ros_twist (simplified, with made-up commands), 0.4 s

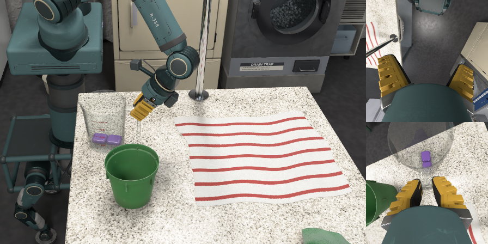R 286 -533 133, -56 13 -82, 23 97 0, 18. L 393 -18 460, 0 0 -100, 0 100 0, 87. Camera 239 -1486 848, 14 77 -62, 99 -13 6

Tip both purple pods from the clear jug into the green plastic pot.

right_twist: {linear: {x: 0.000, y: -0.001, z: 0.058}, angular: {x: 0.00, y: 0.00, z: 0.00}}
right_gripper: {position: 0.008}
left_twist: {linear: {x: 0.000, y: 0.000, z: 0.000}, angular: {x: 0.00, y: 0.00, z: 0.00}}
left_gripper: {position: 0.087}
